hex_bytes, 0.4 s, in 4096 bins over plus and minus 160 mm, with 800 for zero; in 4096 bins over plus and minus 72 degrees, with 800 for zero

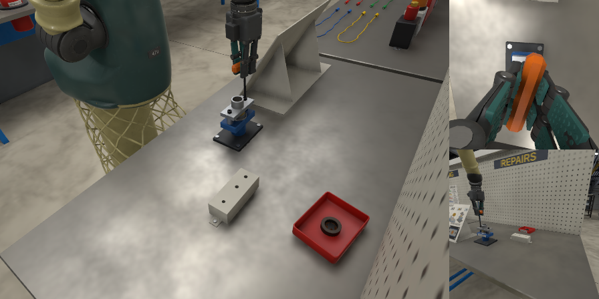R 33 385 761, 0 100 0, 65 0 -76, 16. Base. Camera 1458, -4 67 74, 100 6 0

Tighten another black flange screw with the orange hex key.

80B7F97F6808803B65FFF800800800
